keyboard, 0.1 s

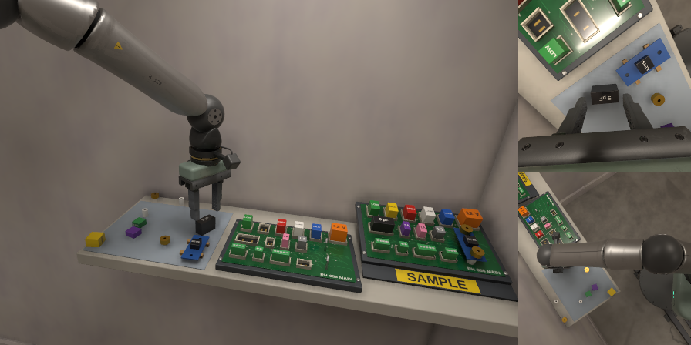R -104 344 612, -1 100 -1, -64 -1 -77, 53. Base. Camera 401, 2 37 93, 100 -6 0

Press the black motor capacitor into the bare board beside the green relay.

> f6
